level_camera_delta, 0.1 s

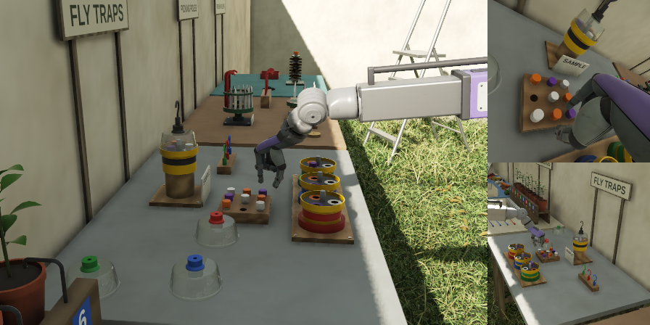R 62 423 1183, 0 100 1, -74 -1 67, 14, tips 15 24 122, 15 71 123, 6 36 86, -8 32 78, -18 32 70. Base. Camera 521, 0 30 95, 100 0 0

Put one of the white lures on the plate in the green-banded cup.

R482514476499500500499t500500500i499500500m500500500r500499499l500500501 B500500500
